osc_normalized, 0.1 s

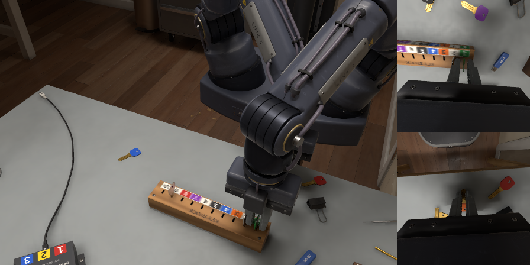R 367 85 12, 0 0 -100, -2 100 0, 7. L 542 89 59, 0 0 -100, 1 100 0, 14. Camera 924 170 609, -66 -34 -67, -44 90 -1

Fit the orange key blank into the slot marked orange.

[0.001, -0.001, 0.044, 0.000, 0.000, 0.000, 1.00, -0.001, -0.001, 0.035, 0.000, 0.000, 0.000, 0.75]
